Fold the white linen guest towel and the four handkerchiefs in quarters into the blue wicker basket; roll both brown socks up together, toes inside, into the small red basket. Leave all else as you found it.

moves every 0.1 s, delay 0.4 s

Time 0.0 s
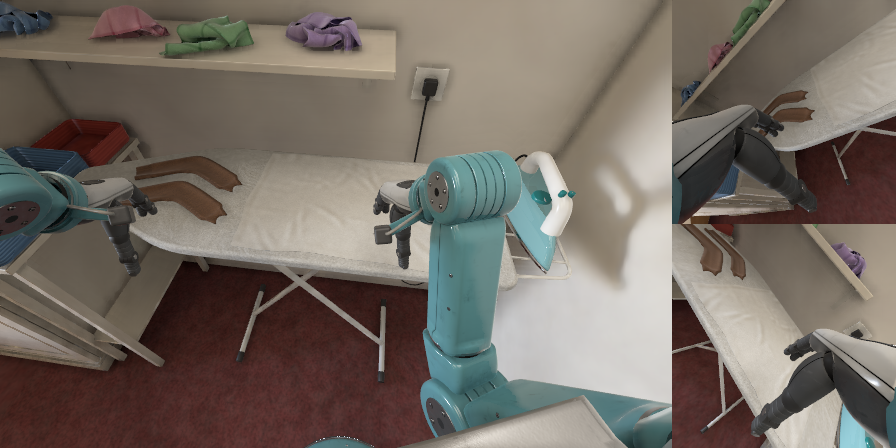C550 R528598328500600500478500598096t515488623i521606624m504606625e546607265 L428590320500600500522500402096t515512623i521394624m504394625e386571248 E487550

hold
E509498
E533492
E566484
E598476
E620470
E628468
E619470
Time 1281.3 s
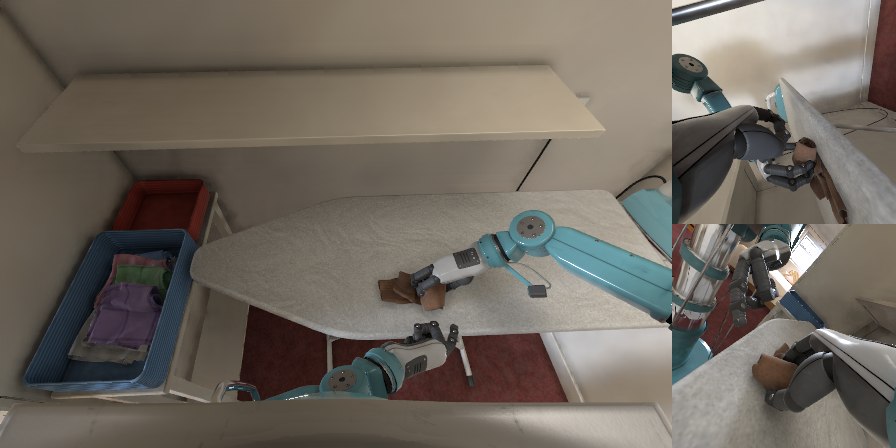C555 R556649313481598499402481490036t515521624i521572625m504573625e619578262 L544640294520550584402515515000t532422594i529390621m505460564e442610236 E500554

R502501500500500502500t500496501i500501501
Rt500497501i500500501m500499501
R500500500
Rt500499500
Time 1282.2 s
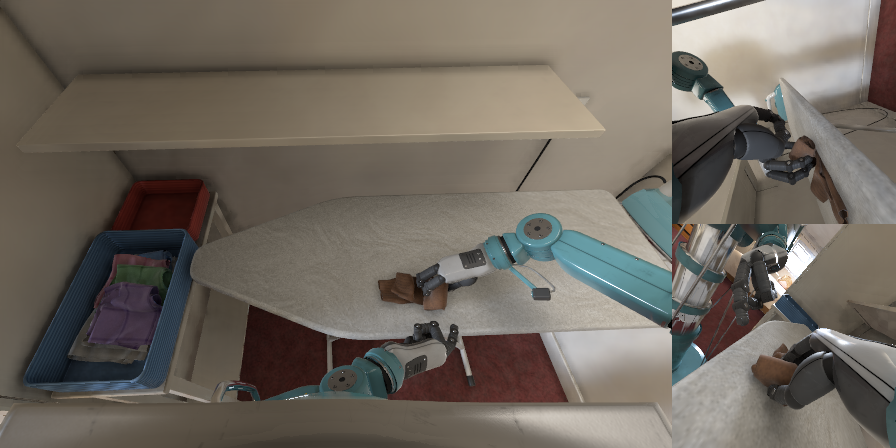C555 R557649313475597498404475492021t516528624i521563625m504565625e619579261 L544640294520550584402515515000t532422594i529390621m505460564e442610236 E500554

R497498501500504490500
R496498501500504490500
R496498500500504490500
R496498501500504490500t500499500
R496498501500503490500
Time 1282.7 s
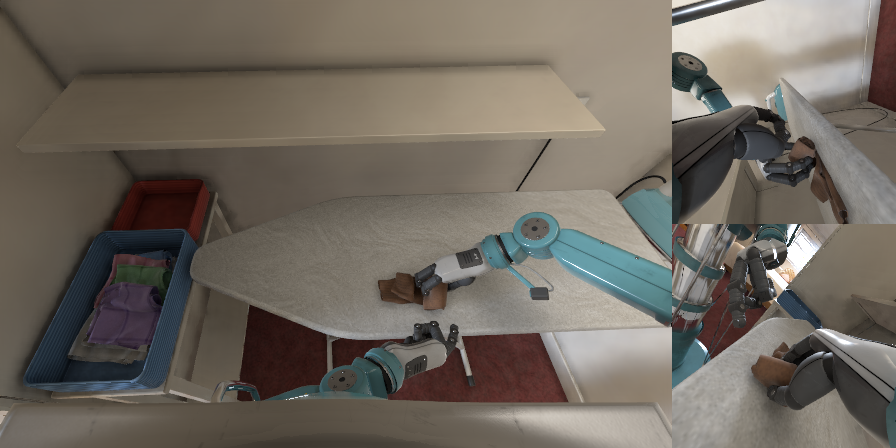C555 R556648313480598499402480494021t515527624i521563625m504564625e620577261 L544640294520550584402514515000t532422594i529390621m505460564e442611237 E500554

R495498501500503489500
R494499500499504488500
R494499500499504488500
R494499501499504487500
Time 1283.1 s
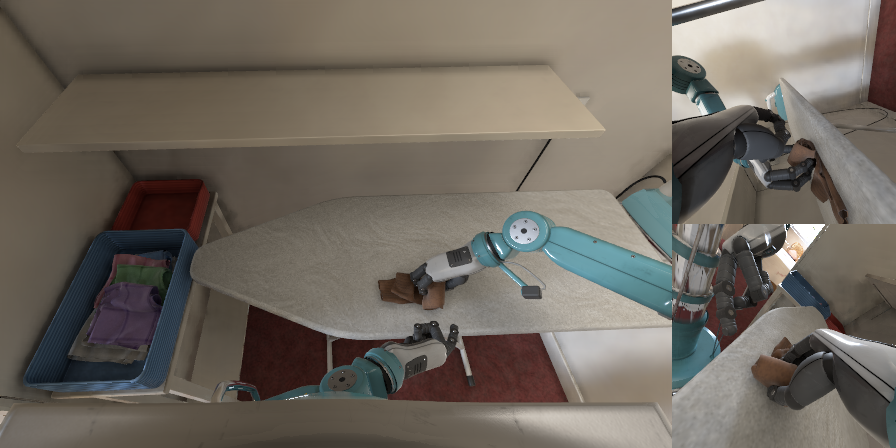C555 R555648313495600499400495500021t515527624i521563625m504564625e620575263 L544640294520550584402514515000t532422594i529390621m505460564e442611236 E500554

R494499501499505487500
R494499501499505487500
R494499501499505487500
R494499502498504487500
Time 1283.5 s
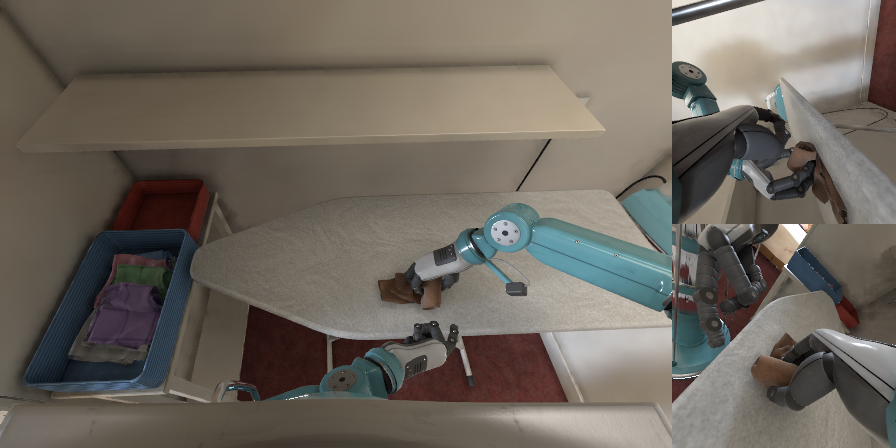C555 R554647313514599498401514506023t515526624i521563625m504564625e618574267 L544640294520550584402514515000t532422594i529390621m505460564e442611236 E500554

R494499502499504489500
R497499501500502494500
hold
hold
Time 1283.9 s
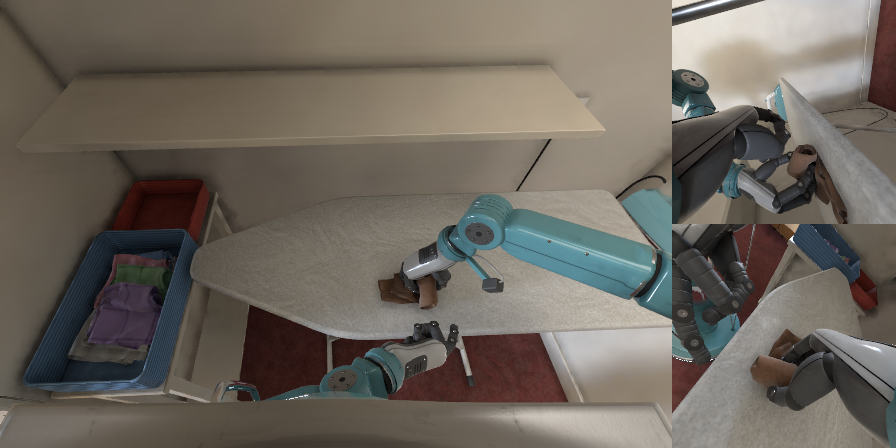C555 R552646314531595496406531512023t515526624i521563625m504564625e613575273 L544640294520550584402514515000t532422594i529390621m505460564e442611236 E500554

hold
hold
R499499500500500504500t500498501i500503501m500502501
R498499500501499508500t500491501i500511501m500511501
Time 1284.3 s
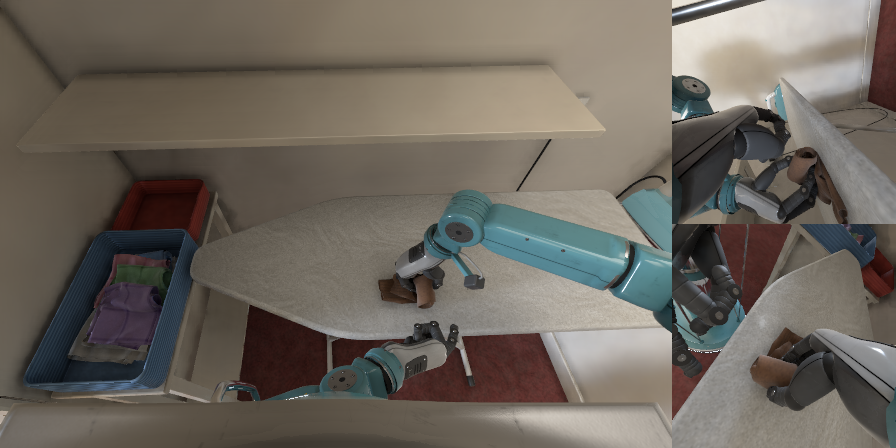C555 R551646314543590493411543516023t515526624i521563625m504564625e609576277 L544640294520550584402515515000t532422594i529390621m505460564e442611236 E500554

R498498500502499509500t500485500i500519500m500519500
R498498500501499510500t500485500i500519499m500518499
R497498501501499510500t500489500
R497498501501499510500m500505500
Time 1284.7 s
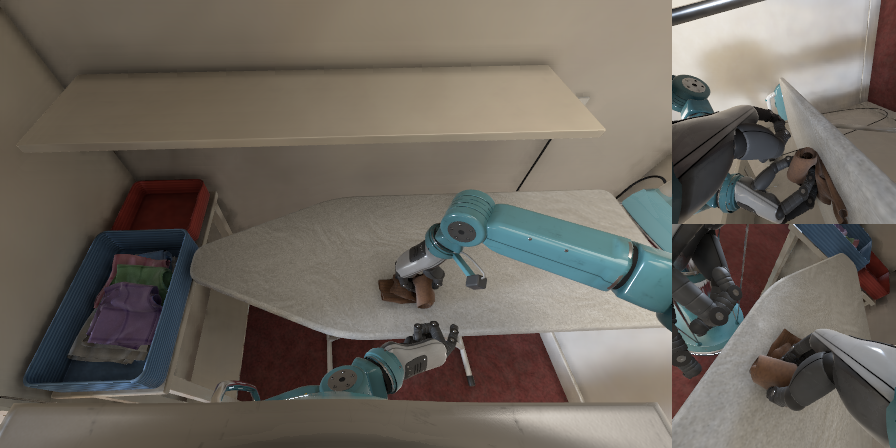C555 R550646314540591493410541516023t515526624i521564625m504564625e610576276 L544640294520550584402515515000t532422594i529390621m505460564e442611236 E500554

R497498500501500508500i500502500
R496497501501500506500
R495497500501499505500
R495498500501499505500
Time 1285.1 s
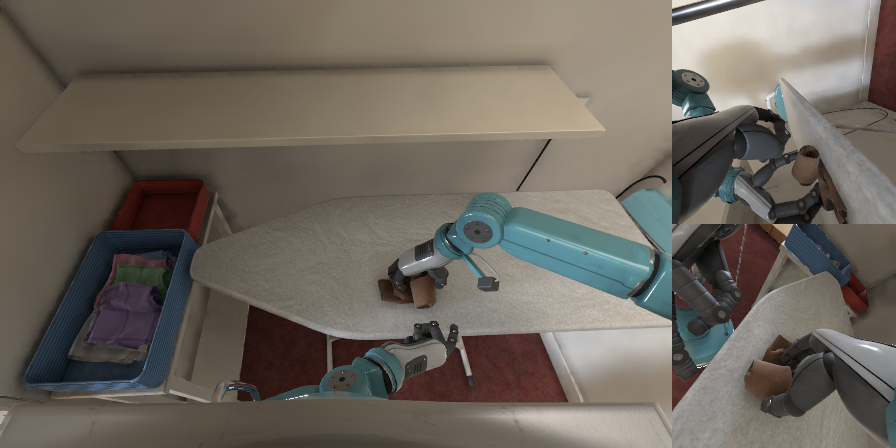C555 R549645314527596496405527515059t515510624i521584625m504584625e613576272 L544640294520550584402515515000t532422594i529390621m505460564e442610237 E500554

R495498500501499505500
R495498501501499504500
R495498501500499503500
R494498502500499503500
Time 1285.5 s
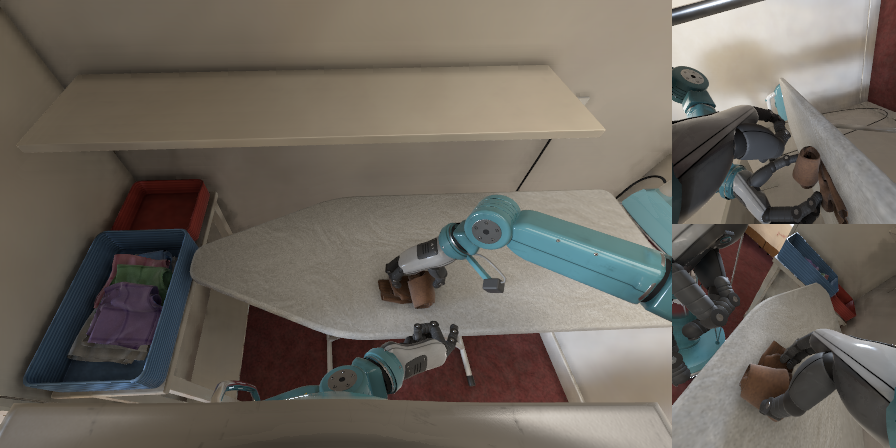C555 R546644315516599497402516514063t515508625i521586625m504585625e615576270 L544640294520550584402515515000t532422594i529390621m505460564e442610236 E500554

R493497502
R493498501500500502500e498498504
R493498501500499503500
R494499501
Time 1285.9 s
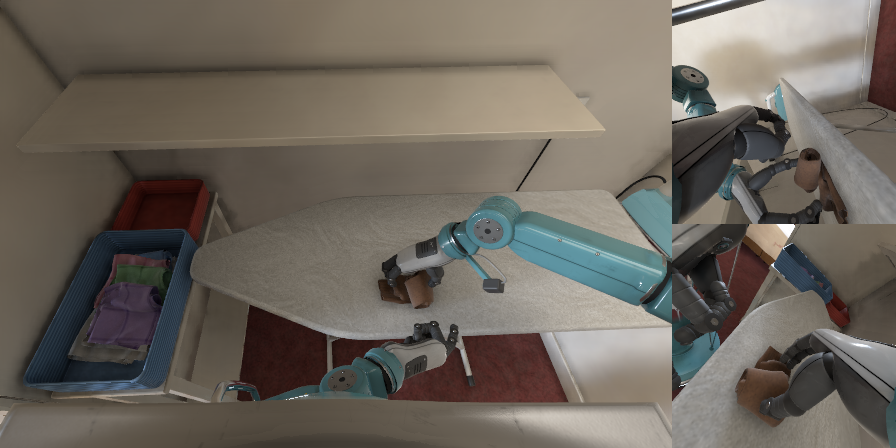C555 R544643315510599498401510513063t515508625i521586625m504585625e615576270 L544640294520550584402514515000t532422594i529390621m505460564e442611237 E500554

R493500501500500502500
R493500502501500502500
R493500502501499502500
R493500501500499502500
